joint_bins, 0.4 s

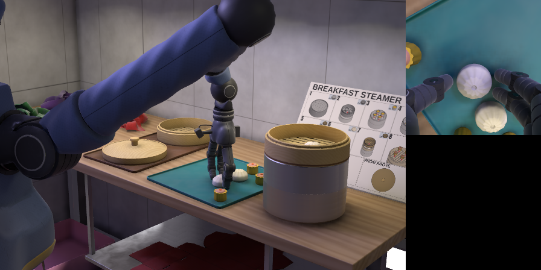R joints -5 125 3 128 -65 25 99, 505 -525 852, -2 1 -100, 80 60 -1, 61, tips 0 -42 177, 15 41 178, -15 41 178. Torso joints 435. Base. Camera -1017 -1061 1455, 89 35 -28, 37 -93 0

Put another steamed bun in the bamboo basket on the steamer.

127 127 128 128 128 127 128 101 128 131 128 128 126 128 128 126 128 128 128 128 128
